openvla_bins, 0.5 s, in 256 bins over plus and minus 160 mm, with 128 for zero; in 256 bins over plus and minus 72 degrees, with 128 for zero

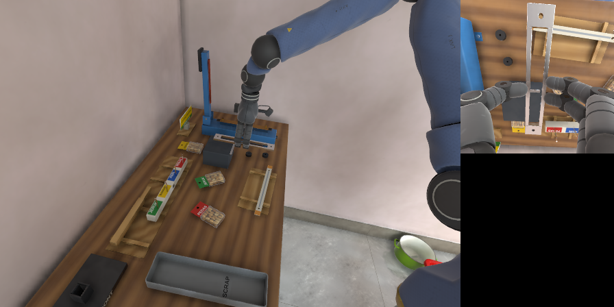R 53 -46 930, -8 78 63, -22 60 -77, 28, tips 0 -28 159, 15 23 160, -15 23 160. Base. Camera 679, 7 -78 -62

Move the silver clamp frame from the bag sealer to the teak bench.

120 193 44 128 128 128 22 128 128 128 128 128 128 128 128 128 128 128 128
